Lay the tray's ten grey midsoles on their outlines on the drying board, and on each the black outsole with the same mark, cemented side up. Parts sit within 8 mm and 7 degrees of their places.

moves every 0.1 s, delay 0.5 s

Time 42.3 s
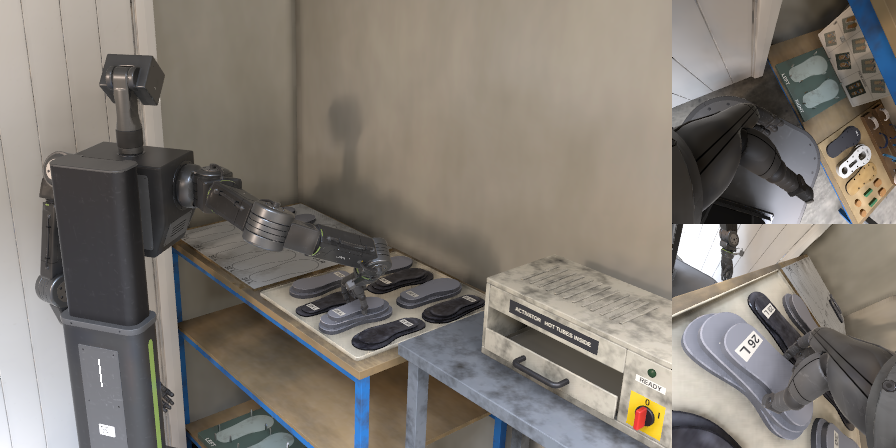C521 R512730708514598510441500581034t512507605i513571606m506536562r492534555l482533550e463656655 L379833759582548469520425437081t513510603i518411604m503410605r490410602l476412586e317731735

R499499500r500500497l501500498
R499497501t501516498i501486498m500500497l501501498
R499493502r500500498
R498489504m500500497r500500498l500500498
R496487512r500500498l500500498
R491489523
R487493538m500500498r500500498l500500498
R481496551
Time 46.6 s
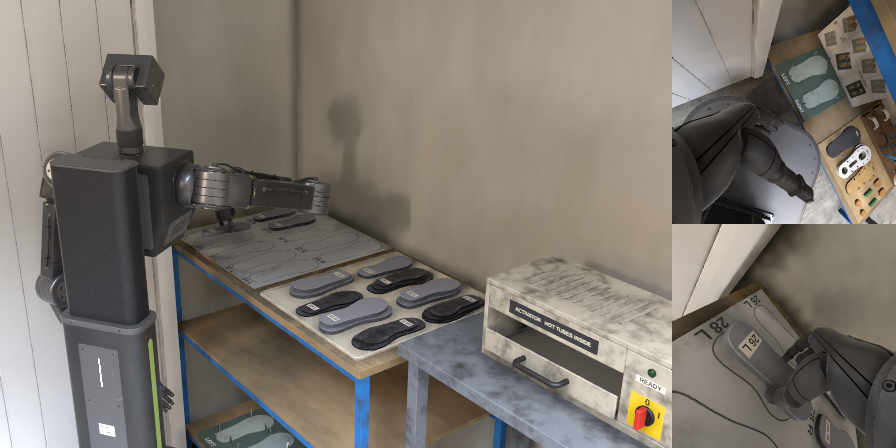C521 R416726833514599510441500580025t513514604i513564605m506538553r492536547l482535542e484678766 L379833760582548469520425437081t513510603i518411604m503410605r490410602l476412586e317731735

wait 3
R499499499
hold
R498499500
R494500506
R489500514
R482501523
R477501530
R472501536
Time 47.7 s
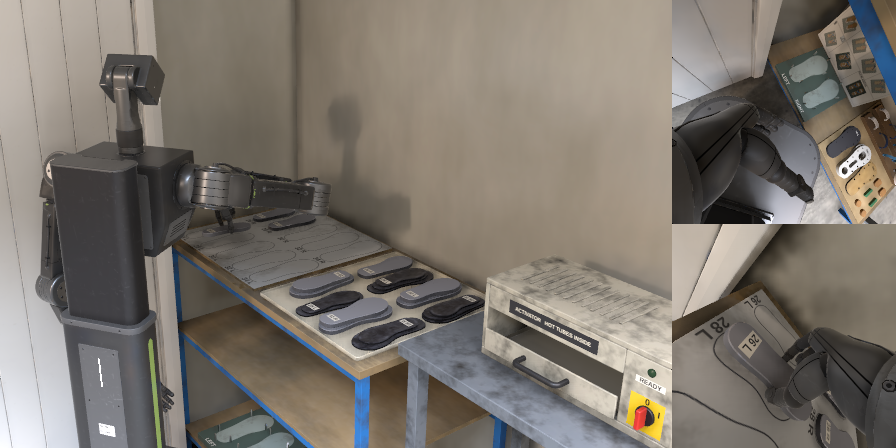C521 R416726833514599510441500580025t513514604i513564605m506538553r492536547l482535542e484678766 L379833760582548469520425437081t513510603i518411604m503410605r490410602l476412586e317731735

R469502539
R470503539
R473506534t502514498i500487498
R481509524
R489513513
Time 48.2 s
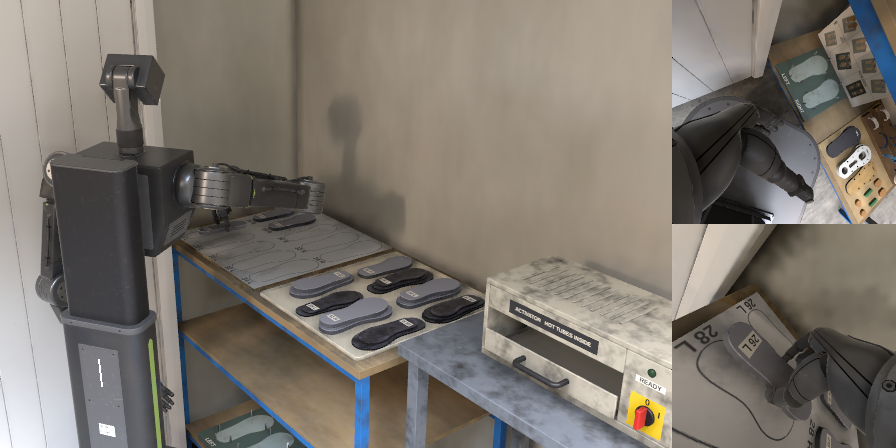C521 R411727839514599510441500580025t513514604i513564605m506538553r492536547l482535542e479679771 L379833760582548469520425437081t513510603i518411604m503410605r490410602l476412586e317731735

R495514505e492504504
R498514501t500510499i501490499
R500511500t500503500i501497500
R500507500t500499500i500501500
Rt500499500i500501500
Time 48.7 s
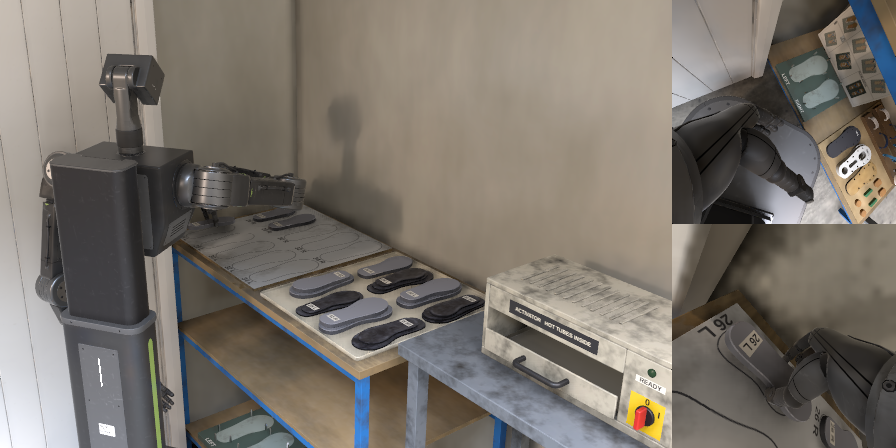C521 R401729853514599509440501580024t513514604i513564605m506538553r492536547l482535542e465681782 L379833760582548469520425437081t513510603i518411604m503410605r490410602l476412586e317731735

R500501499t500499500i500501500
Rt500498500i500502500
Rt500495500i500505500m500500501r500499501l500500501
Rt499489500i500511500m500499505l501498502
Rt499492500i500508500r500498505l500499503
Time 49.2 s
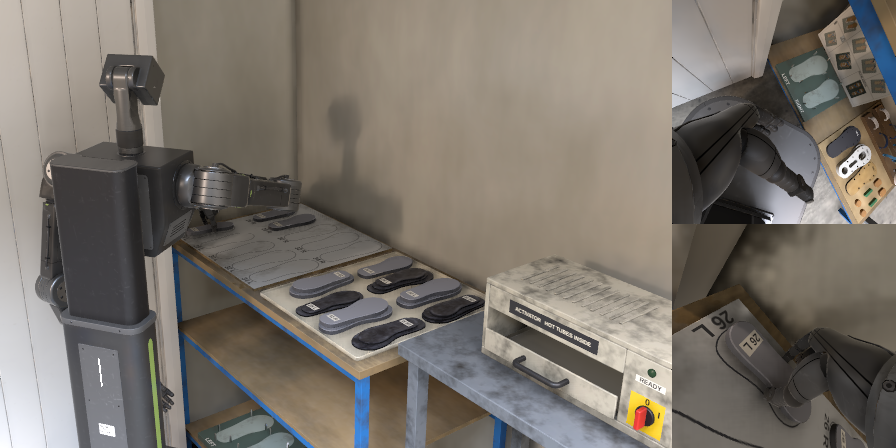C521 R399734855514599510441500580026t514513605i512566606m506538553r492536547l482535542e463682783 L379833760582548469520425437081t513510603i518411604m503410605r490410602l476412586e317731734

Rm500500505r500499504l501498504
Rm500500505l500499505
Ri501500500r500500502
hold
Rm500500501r500500502
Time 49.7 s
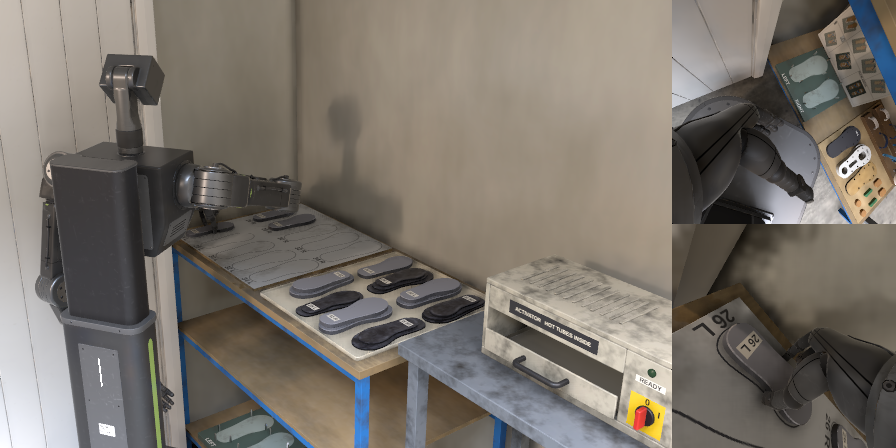C521 R399735855514598510441500580036t514507605i512573606m506537554r492535548l482534543e463683783 L379833760582548469520425437081t513510603i518411604m503410605r490410602l476412586e317731734

Rl500500501
Rr500500502
hold
R500498499
R500494499r500500501
R500489499
R499485499
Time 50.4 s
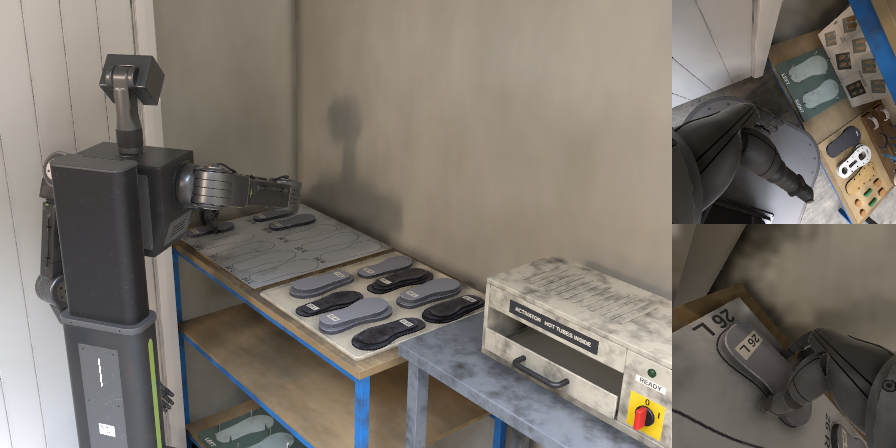C521 R399735855514598510441500580042t513502605i513577606m506537562r492534554l482532550e463683783 L379833760582548469520425437081t513510603i518411604m503410605r490410602l476412586e317731734

R501482498t500495500i500505500
R505480495
R514482489501500499500
R526487481501500498500
R538492472502500497500
R548495465502500496500
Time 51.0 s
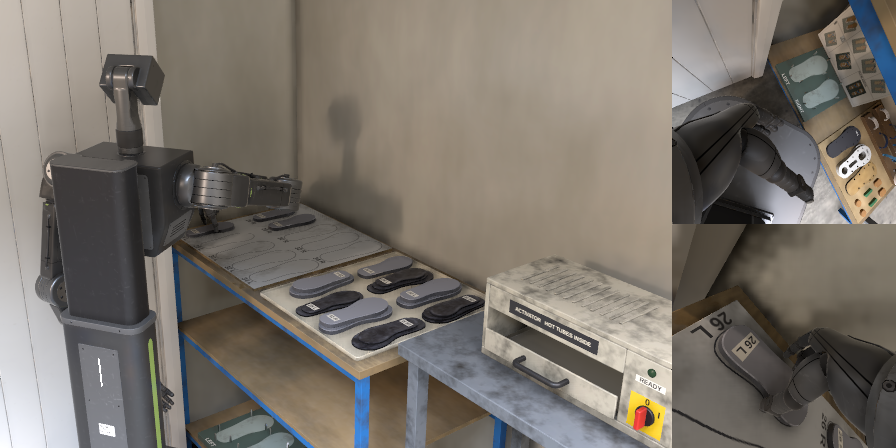C521 R399732855514598510441500580042t513502605i513577606m506537562r492534555l482532550e464681783 L379833760582548469520425437081t513510603i518411604m503410605r490410602l476412586e317731734

R555498460503500496500e546491457
R558499458503500496500e546489451
R559499457502500496500e544489446
R559499456502500495500
R559499456502500495500
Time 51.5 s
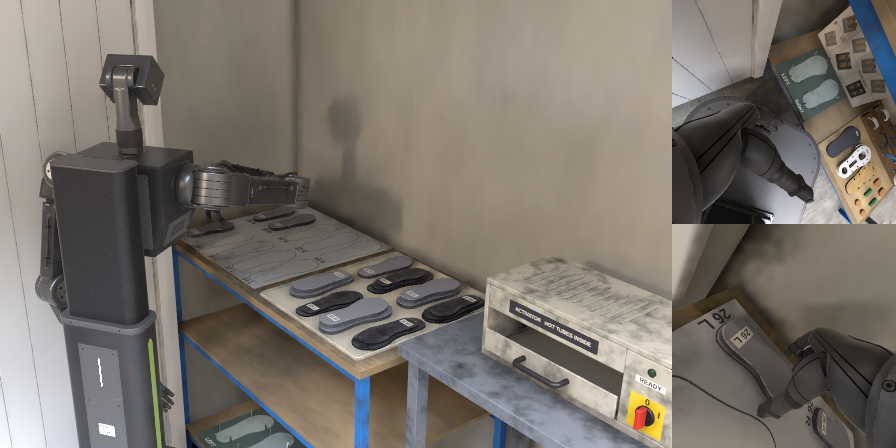C521 R406726850516598512441500580050t513497605i513582606m506537562r492534555l482532550e471679779 L379833760582548469520425437081t513510603i518411604m503410605r490410602l476412586e317731734

R559499456502500495500
R559499457502500496500
R559499457502500496500
R559499457503500496500
R559499456503500495500
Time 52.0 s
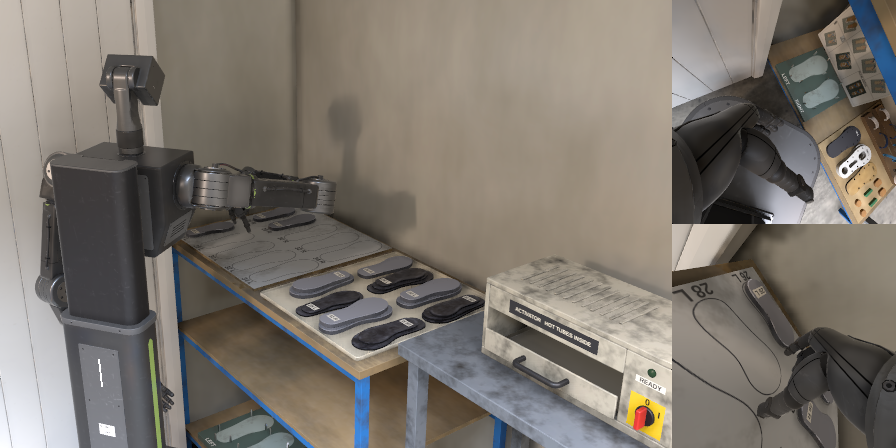C521 R429725835521596516441499580050t513497605i513582606m506537562r492534555l482532550e489675759 L379833760582548469520425437081t513510603i518411604m503410605r490410602l476412586e317731734

R559499457503501495500
R559498457502501495500
R558499457502500496500
R558499457502500496500
R559498457503500495500
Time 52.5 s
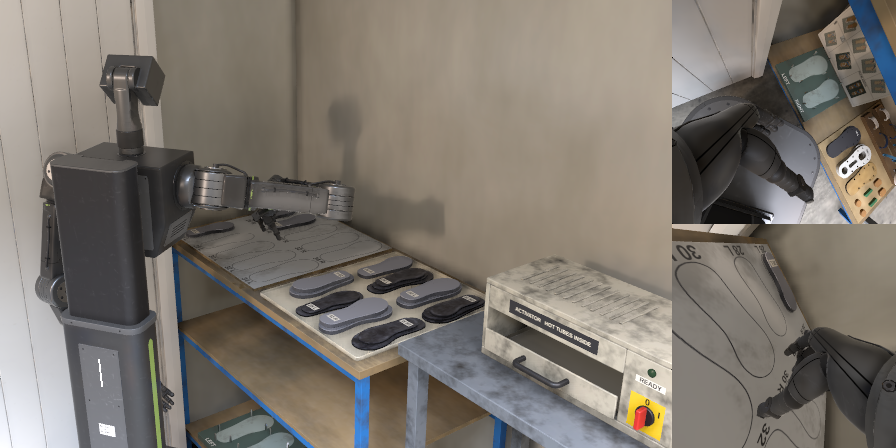C521 R453725818526594520440500580050t513497605i513582606m506537562r492534555l482532550e500670732 L379833760582548469520425437081t513510603i518411604m503410605r490410602l476412586e317731734

R559498457503501495500
R559498458503501495500e485482455
R559498458503501495500
R559498458503501495500
R559499458503500495500
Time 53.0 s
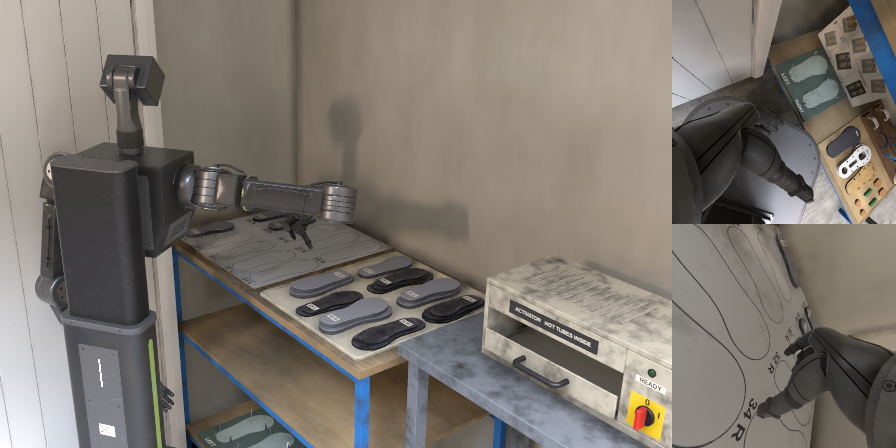C521 R477725801532592524440500580050t513497605i513582606m506537562r492534555l482532550e500661706 L379833760582548469520425437081t513510603i518411604m503410605r490410602l476412586e317731734

R559498458503500495500
R559498458503500495500
R559498458503500496500
R558499458503500496500
R558499458503500496500
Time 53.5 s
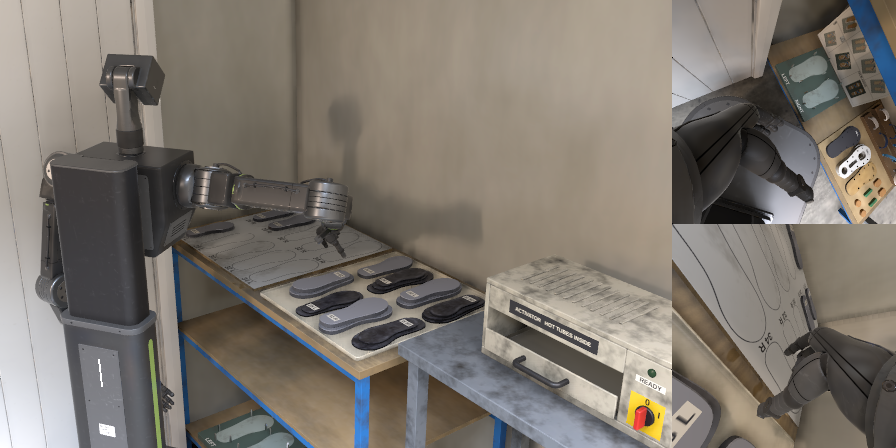C521 R501724784537589527441500581050t513497605i513582606m506537562r492534555l482532550e493654688 L379833760582548469520425437081t513510603i518411604m503410605r490410602l476412586e317731735

R558499458503500495500
R558499458503500495500
R558499458503501495500
R555498460503501495500
R550498464503501495500
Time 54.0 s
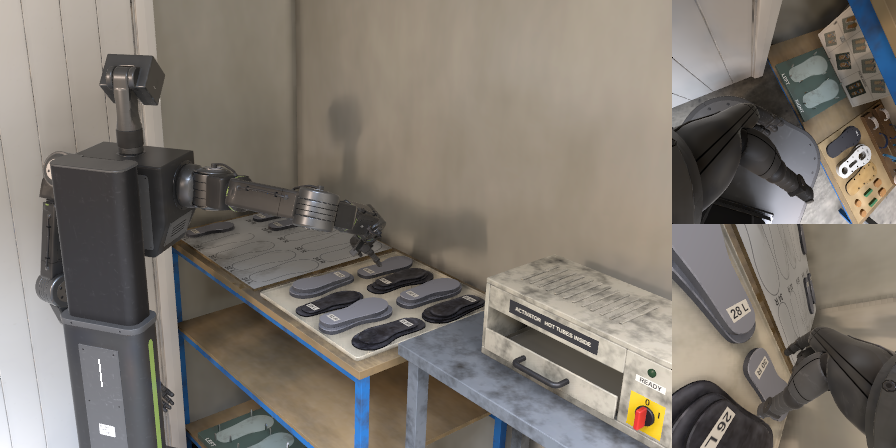C521 R525724767542585531441500581050t513497605i513582606m506537562r492534555l482532550e488656678 L379833760582548469520425437081t513510603i518411604m503410605r490410602l476412586e317731735

R541498471
R530499478501500497500
R519499486e507507511
R510499493e503506506
hold
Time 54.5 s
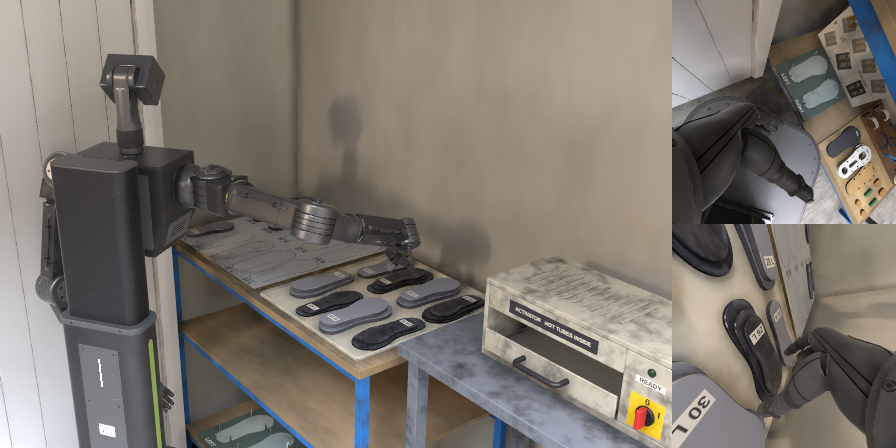C521 R549724750547581535441499581050t513497605i513582606m506537562r492534555l482532550e487662677 L379833760582548469520425437081t513510603i518411604m503410605r490410602l476412586e317731735

hold
hold
hold
hold
hold
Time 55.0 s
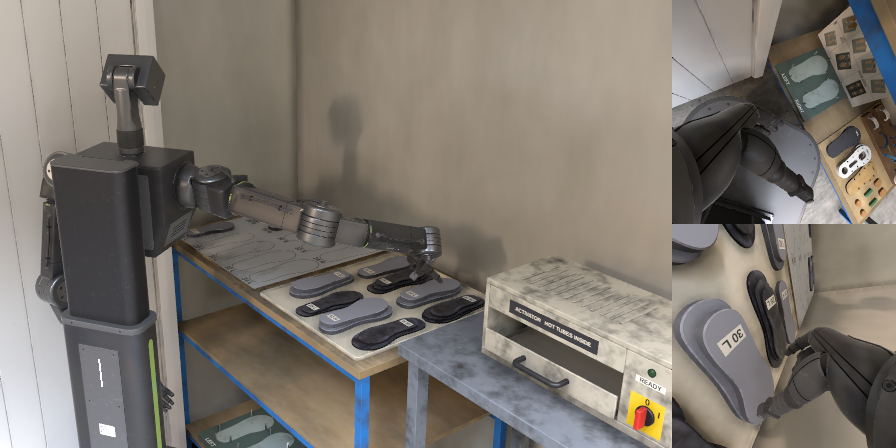C521 R561723741549579537441499581050t513497605i513582606m506537562r492534555l482532550e490665682 L379833760582548469520425437081t513510603i518411604m503410605r490410602l476412586e317731734

hold
R498499501
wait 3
R500509499
R501518499e502511507
R501523499e502517508
R500521500e500517506
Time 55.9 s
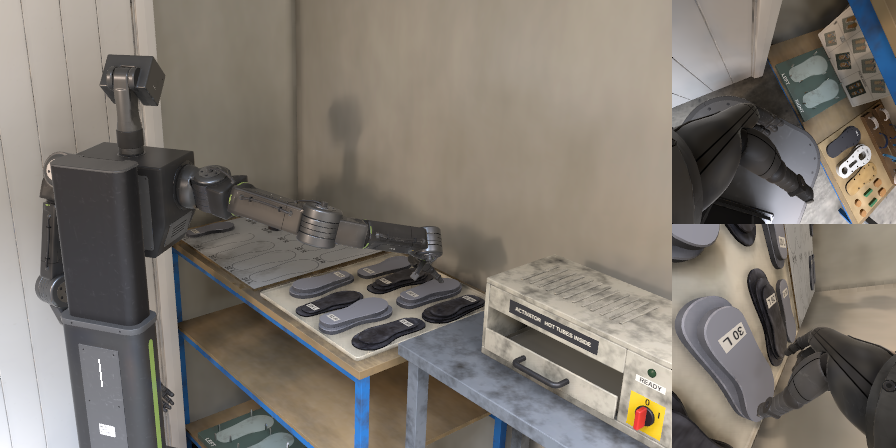C521 R562723741550579536441500581050t513497605i513582606m506537562r492534555l482532550e490666682 L379833760582548469520425437081t513510603i518411604m503410605r490410602l476412586e317731734

R499517500e500514505
R498511500t500502500i500498500e500511503
R499507500t500505500i500496500e498508502
R499504500e499507502
R499502500t500504500i500497500
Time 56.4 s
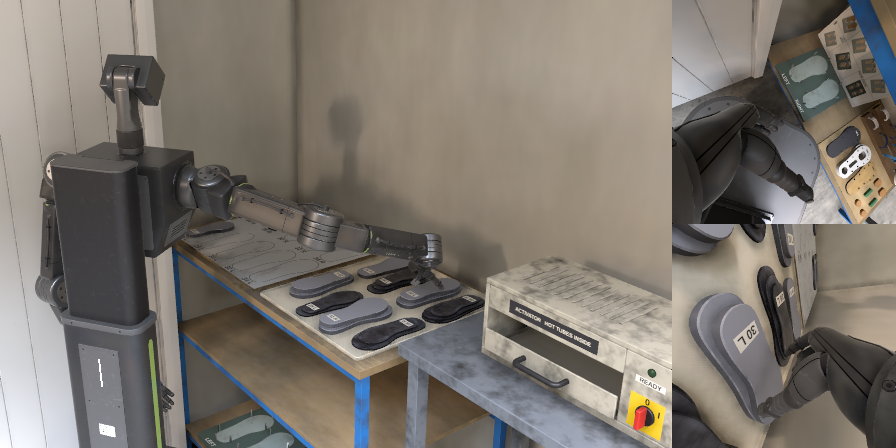C521 R562728741550579536441500581050t513497605i513582606m506537562r492534555l482532550e490668684 L379833760582548469520425437081t513510603i518411604m503410605r490410602l476412586e317731734

Rt500504500i500497500
Rt500504500i500497500
Ri500497500
Rt500498500i500497500
Rt500502500i500498500
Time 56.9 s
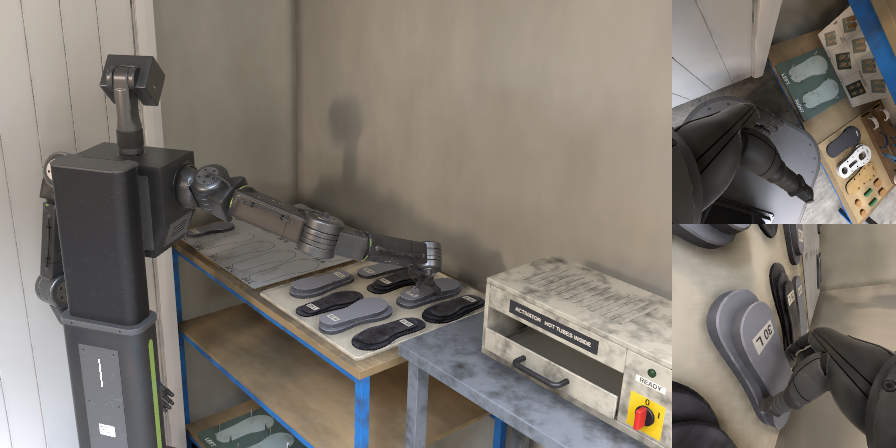C521 R562733741550579536441500581043t513501605i513578606m506537562r492534555l482532550e490673685 L379833759582548469520425437081t513510603i518411604m503410605r490410602l476412586e317731734

Rt500508500i500493500m500500499r500500498l501501499
Rt500514500i500488500m500500497l501500498
Ri500487500r500500497l501500498
Rt501514499i501486499m500500497l501500498
R499498500m500500497r500500498l501500498
R499496500r500500498l500500498
R499493500m500500497r500500498l500500498
R498488500
R496483500498504499500t500512499m500500498r500500498l500500498
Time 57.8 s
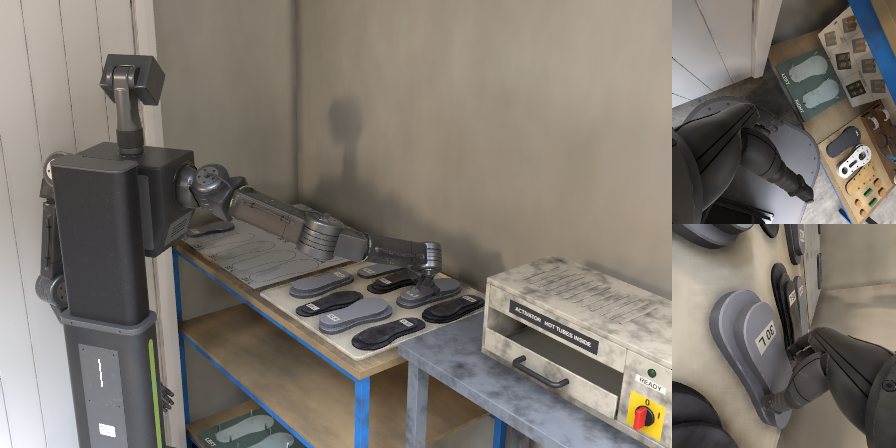C521 R562734741550579536441500581037t513505605i513573606m506537559r492534553l482533548e490673685 L379833760582548469520425437081t513510603i518411604m503410605r490410602l476412586e317731735

R493479501494510496500
R486480501490518494500m500501498r500501498l500501499
R477482500487525492500t500515499i501485499l500501499e479470464
R468486500489528492500
R463490500492528493500
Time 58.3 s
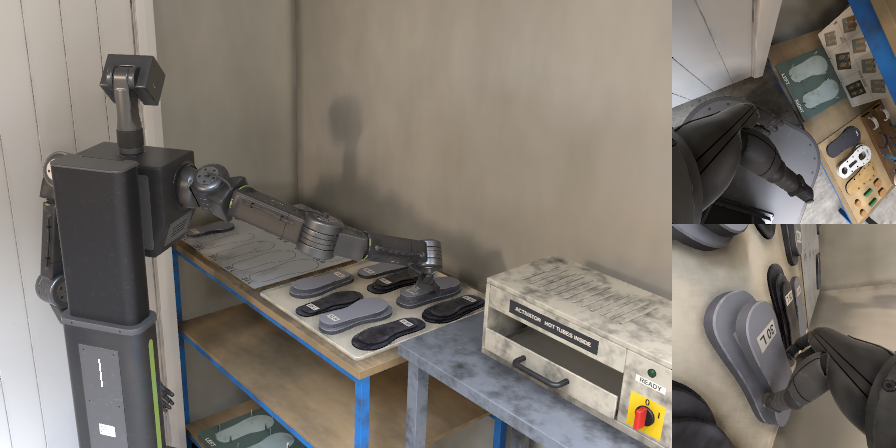C521 R562731741550579536442500581034t513507604i513571605m506537555r492534550l482533545e490673684 L379833760582548469520425437081t513510603i518411604m503410605r490410602l476412586e317731735

R460494502497525496500r499501499l500501499
R458498502500522499500
R458500502503519501500
R459501500505517501500
R463501498508514501500
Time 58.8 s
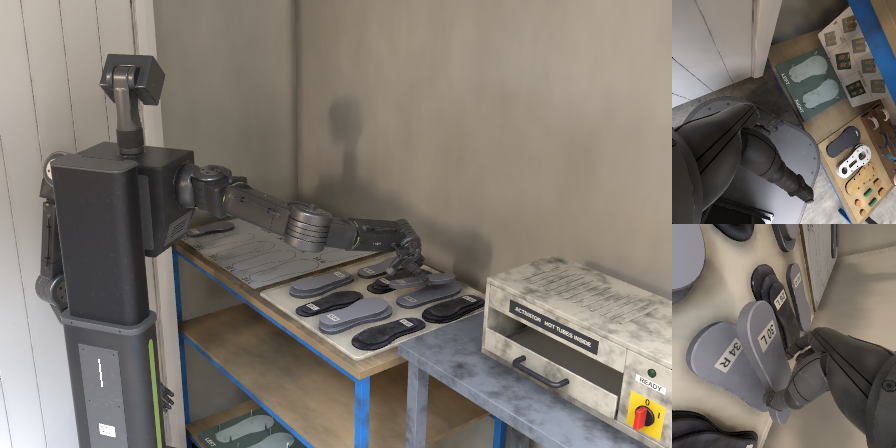C521 R555726739563578507468517593033t513509605i513570606m506538553r492535548l482534543e484664673 L379833760582548469520425437081t513510603i518411604m503410605r490410602l476412586e317731735

R467502496512510501500
R472502496514506501500
R478502497513502501500
R485501498510500501500
hold
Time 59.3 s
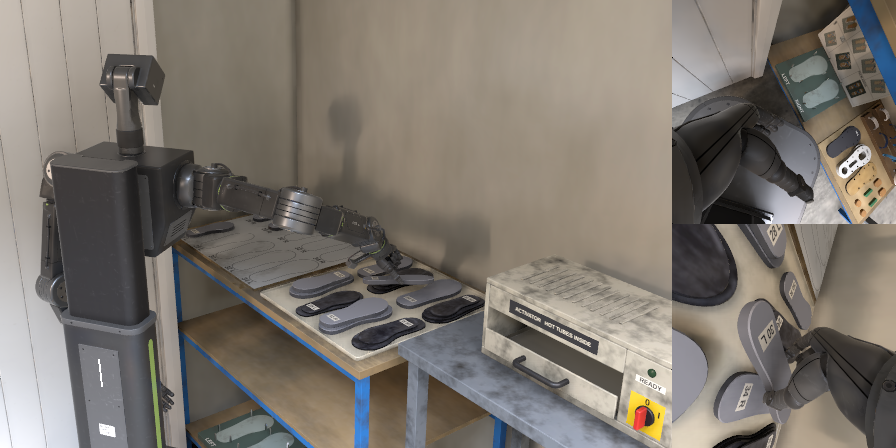C521 R540725739563577489496517598031t513509605i513569606m506538553r491535547l482535543e478652667 L379833760582548469520425437081t513510603i518411604m503410605r490410602l476412586e317731735

hold
hold
hold
B500500501
B497503507
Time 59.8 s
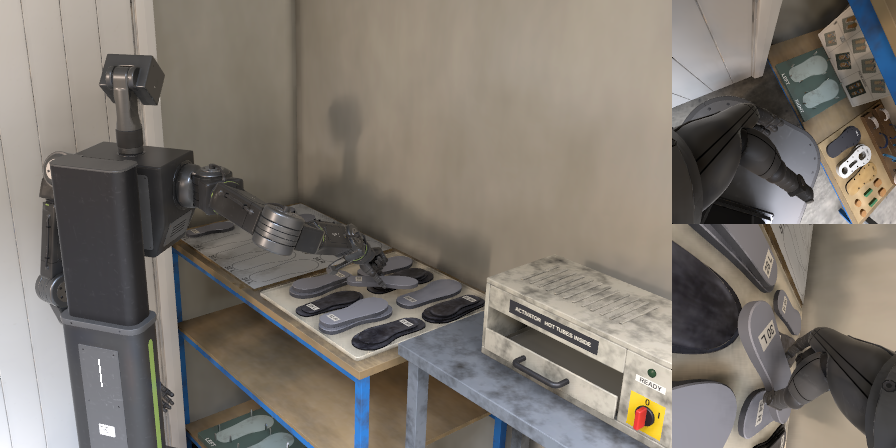C521 R530726737562579497503502600031t513510605i513568606m506538553r491535547l482535543e468660659 L379833759582548469520425437081t513510603i518411604m503410605r490410602l476412586e317731735

B492508518
B487513531
B482518543
B476523554
B472526563
Rt501514498r500501499 B469528570
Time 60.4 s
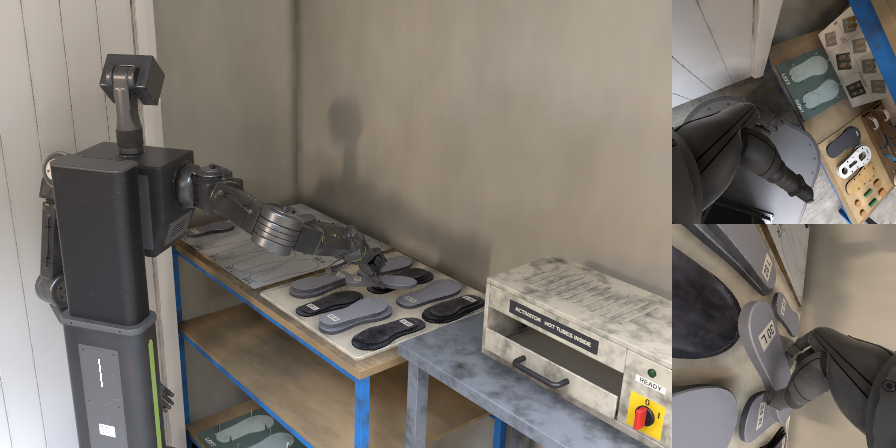C521 R530726739561579499501500600031t513510605i513568606m506538553r491535547l482535543e468660658 L378833759582548470521425437081t513510603i518411604m503410605r490410602l476412586e316731734

B467530575
B466532577
B466531577
B467530575
B469528570
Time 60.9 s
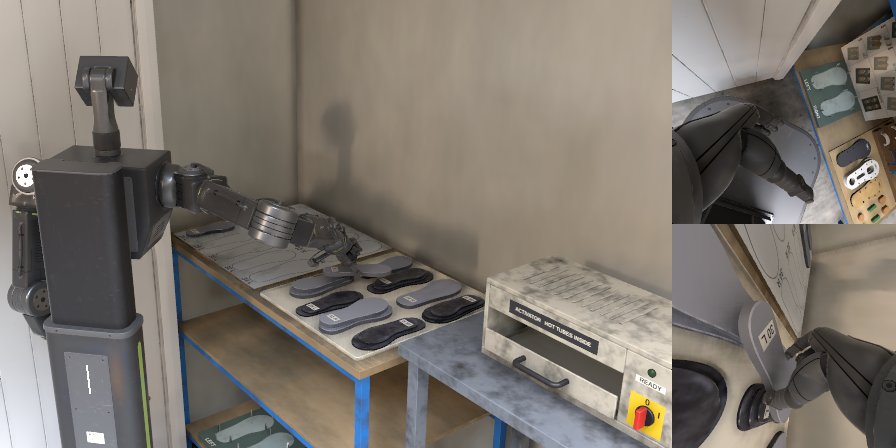C521 R511726758561579510484500599031t513510605i513568606m506538553r491535547l482535543e464660669 L359833753586548484531425442081t513510603i518411604m503410605r490410602l476412586e302731718

R500500500 B473526563
B477522554
B481518543
B486513531
Rt502512499i500487498 B492508518
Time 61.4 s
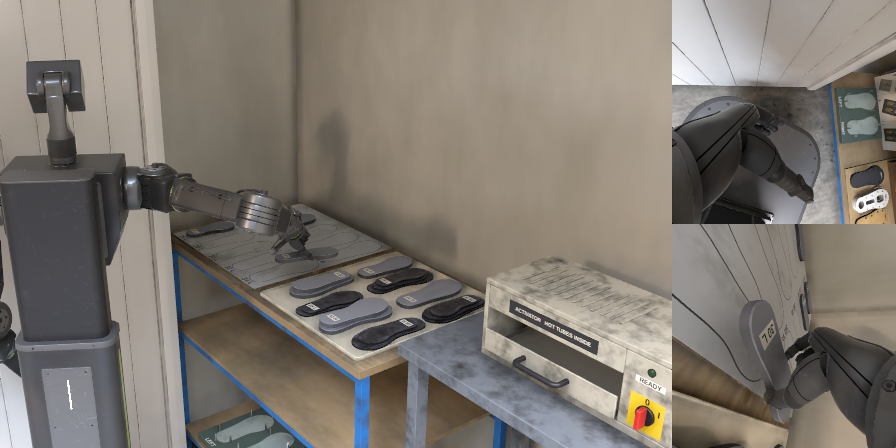C521 R475726783556579526458500591030t513511604i513568606m506538553r491536547l482535542e455660684 L330833736587548508546425452081t513510603i518411604m503410605r490410602l476412586e286731686

hold
hold
hold
Rt500514498
hold
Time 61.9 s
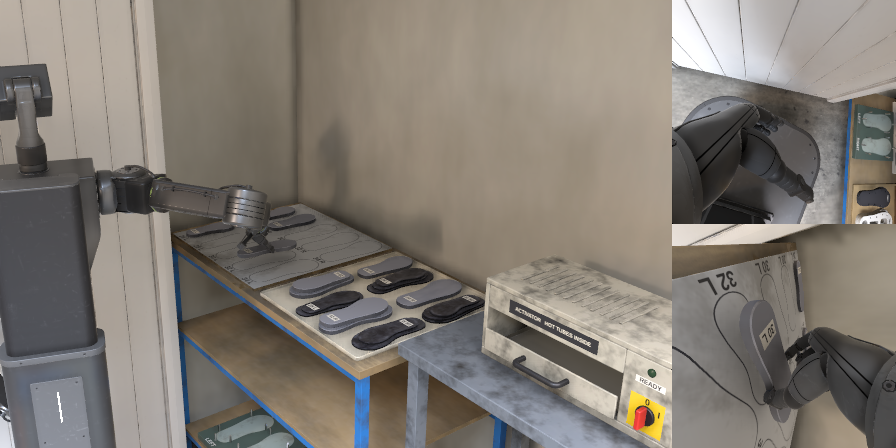C521 R449726793550579536442500581030t513511604i513568606m506538553r491536547l482535542e447660693 L315833720584548524554425462081t513510603i518411604m503410605r490410602l476412586e280731664

hold
hold
Rt499513499
hold
hold
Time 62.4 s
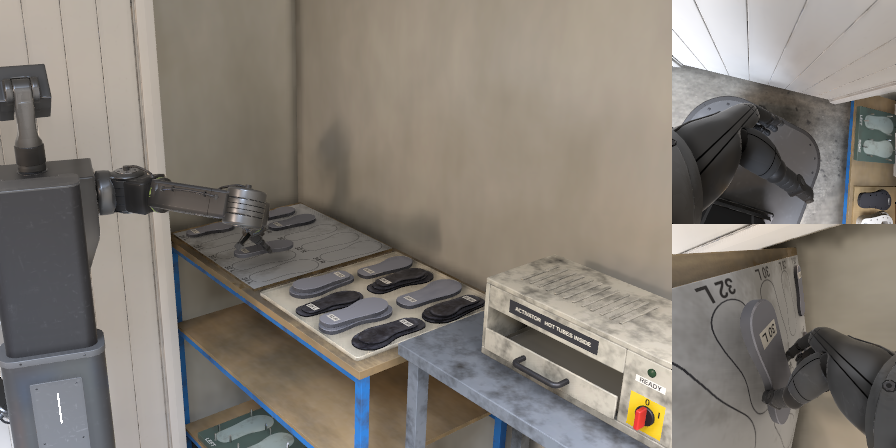C521 R447726794549579536441500581030t514510605i512567605m506538553r491536547l482535542e446660693 L314833720584548525554425462081t513510603i518411604m503410605r490410602l476412586e280731662

R494500507
R489501515500499500500
R482502525
R477503532500498500500
R472504538500498500500
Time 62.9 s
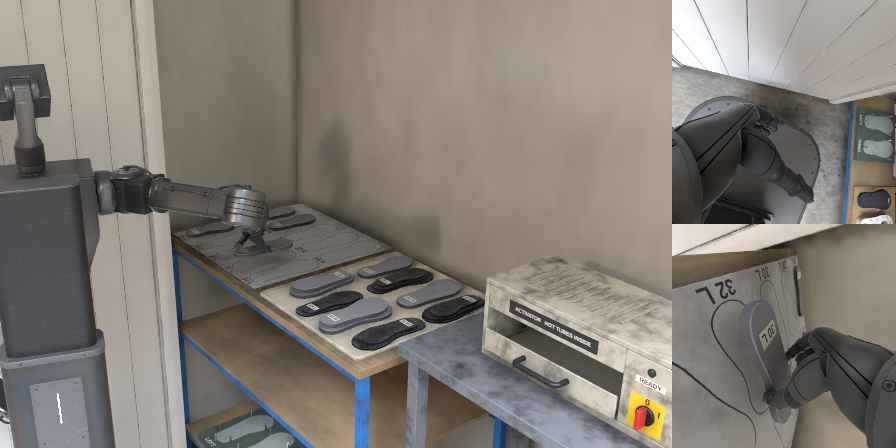C521 R447726794549579537441500581030t513510605i512568605m506538553r491536547l482535542e446660693 L314833720584548525554425462081t513510603i518411604m503410605r490410602l476412586e280731662

R470505542500497500500e505519544
R470505541
R473506537500497499500
R480509527
R487512516
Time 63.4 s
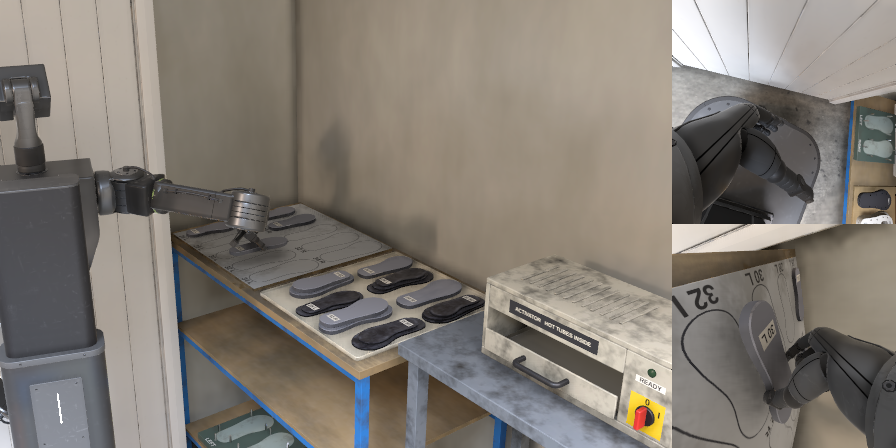C521 R442727802549579537440500580030t513510605i512568605m506538553r491536547l482535542e448664699 L314833720584548525554425462081t513510603i518411604m503410605r490410602l476412586e280731662

R494513507501499500500
R497512502t499510499i501491499
R499510500t500503500i501497500
R499507500t500499500i500501500
Rt501498500i500501500
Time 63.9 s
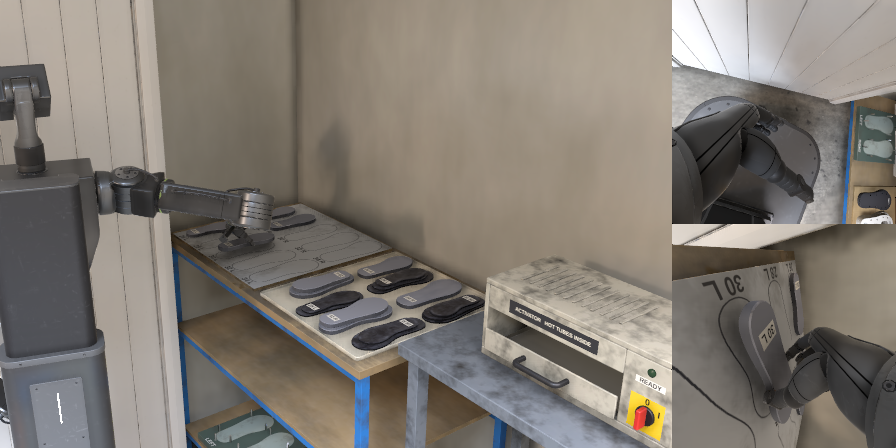C521 R432730816548579538437500578030t513510605i512568605m506538553r491536547l482535542e449669716 L314833720584548525554425462081t513510603i518411604m503410605r490410602l476412586e280731662

Rt500498500i499502500
Rt500498500i500502500
R499499499t500495500i500505500m500500501r500499501l500500501
Rt500490500i500510500m500499505
Rt500492500i500508500m500500505r500498505l500499503
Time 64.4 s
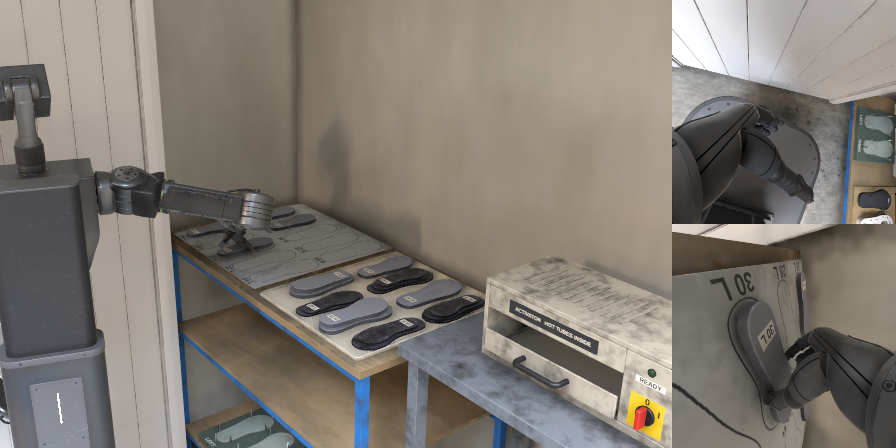C521 R431735818548579539437500577032t512509605i513569605m506538553r491536547l482535542e449671719 L314833720584548525554425462081t513510603i518411604m503410605r490410602l476412586e280731662

Rm500500505r500499504l501498505
Rm500500505
Rr500500502l500500503
Rl500500501
Rr500500502l500500501
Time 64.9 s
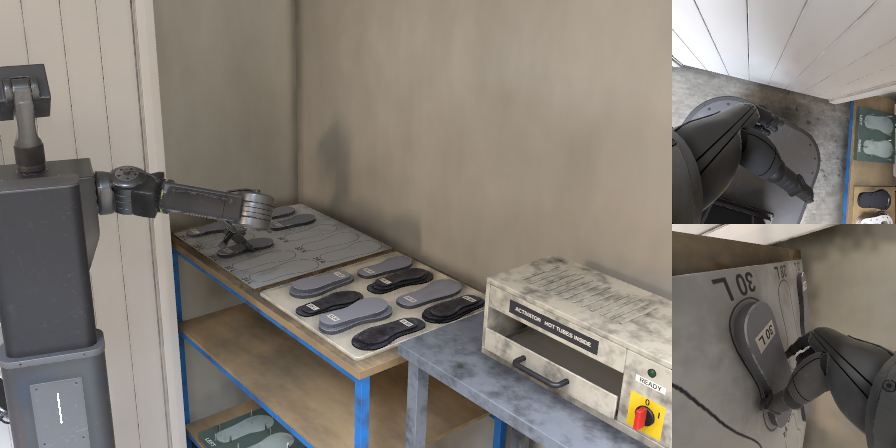C521 R431735818548579539437500577045t513500605i512578606m506537556r491535548l481535543e449671719 L314833720584548525554425462081t513510603i518411604m503410605r490410602l476412586e280731662

Rl500500501
Rr500500502
Rl501500501
R499497500
R499494499r500500501
R499489499
R499485499
R500482499500501500500i500498500
R502480497501504501500t500506501i501494501r500500499l500500499
